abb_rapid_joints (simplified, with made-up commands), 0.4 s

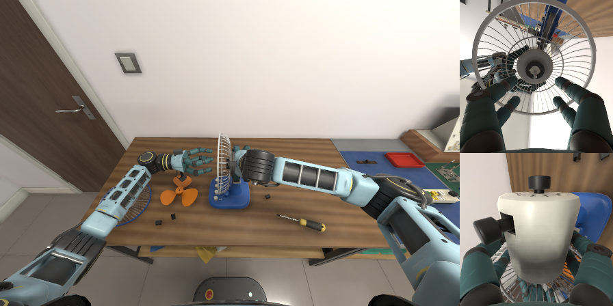R joints 61 33 -76 121 -151 86 79, 498 -34 236, 65 14 -75, -75 1 -66, 81, tips 19 -46 131, 19 51 131, -19 51 131, -19 -46 131. L joints 25 29 -26 76 128 -74 -163, 506 79 241, 3 -100 4, 95 2 -31, 56, tips 18 36 131, 19 -36 131, -19 -35 131, -19 36 131. Torso joints 781. Base. Head 0 47. Camera 135 1 680, 68 0 -73, 0 -100 0
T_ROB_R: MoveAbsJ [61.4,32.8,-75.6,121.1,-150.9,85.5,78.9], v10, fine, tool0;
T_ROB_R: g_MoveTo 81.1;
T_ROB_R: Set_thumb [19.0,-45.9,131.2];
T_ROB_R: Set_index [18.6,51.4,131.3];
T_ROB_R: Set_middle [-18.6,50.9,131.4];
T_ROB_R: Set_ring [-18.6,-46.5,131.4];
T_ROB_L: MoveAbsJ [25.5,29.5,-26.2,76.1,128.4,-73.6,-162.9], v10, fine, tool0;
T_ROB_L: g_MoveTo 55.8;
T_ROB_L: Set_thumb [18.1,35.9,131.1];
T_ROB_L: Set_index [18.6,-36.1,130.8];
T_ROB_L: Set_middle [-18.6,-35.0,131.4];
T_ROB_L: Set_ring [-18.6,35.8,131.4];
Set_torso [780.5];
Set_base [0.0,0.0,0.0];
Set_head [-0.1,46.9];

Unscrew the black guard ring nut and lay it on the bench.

T_ROB_R: MoveAbsJ [61.4,33.0,-75.6,121.4,-150.9,85.8,78.8], v10, fine, tool0;
T_ROB_R: g_MoveTo 66.3;
T_ROB_R: Set_thumb [18.9,-8.0,124.3];
T_ROB_R: Set_index [17.6,-9.6,113.3];
T_ROB_R: Set_middle [-20.6,-9.1,114.4];
T_ROB_R: Set_ring [-20.6,10.5,113.4];
T_ROB_L: MoveAbsJ [25.6,28.0,-26.0,75.0,129.8,-74.5,-164.4], v20, fine, tool0;
T_ROB_L: g_MoveTo 56.0;
T_ROB_L: Set_index [18.6,-35.8,130.8];
T_ROB_L: Set_middle [-18.6,-35.1,131.5];
T_ROB_L: Set_ring [-18.6,35.4,131.0];
Set_torso [781.8];
Set_base [0.0,-0.1,0.0];
